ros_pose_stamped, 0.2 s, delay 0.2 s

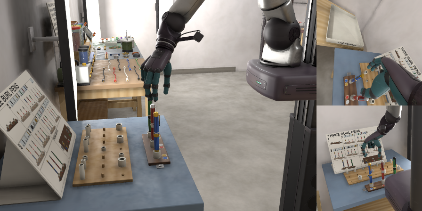R 477 112 220, 1 1 -100, 57 82 1, 62, tips 15 8 124, 24 85 125, 6 86 125, -10 40 66, -21 40 59. Base. Camera 542 1093 514, -6 -95 -32, -100 7 -1
pose: {position: {x: 0.4772, y: 0.1117, z: 0.2202}, orientation: {x: 0.297, y: 0.955, z: 0.005, w: 0.005}}
gripper: {position: 0.0623}
thumb: {thumb_x: 0.0147, thumb_y: 0.0080, thumb_z: 0.1241}
index: {index_x: 0.0238, index_y: 0.0852, index_z: 0.1252}
middle: {middle_x: 0.0061, middle_y: 0.0855, middle_z: 0.1247}
ring: {ring_x: -0.0101, ring_y: 0.0401, ring_z: 0.0657}
little: {little_x: -0.0213, little_y: 0.0395, little_z: 0.0590}
base: {forward: 0.0000, left: 0.0000, turn_left: 0.000}

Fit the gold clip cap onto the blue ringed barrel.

pose: {position: {x: 0.4314, y: 0.0452, z: 0.2328}, orientation: {x: 0.433, y: 0.901, z: 0.004, w: 0.002}}
gripper: {position: 0.0622}
thumb: {thumb_x: 0.0148, thumb_y: 0.0080, thumb_z: 0.1241}
index: {index_x: 0.0237, index_y: 0.0852, index_z: 0.1251}
middle: {middle_x: 0.0060, middle_y: 0.0856, middle_z: 0.1246}
ring: {ring_x: -0.0102, ring_y: 0.0403, ring_z: 0.0653}
little: {little_x: -0.0217, little_y: 0.0395, little_z: 0.0584}
base: {forward: -0.0001, left: 0.0000, turn_left: 0.000}
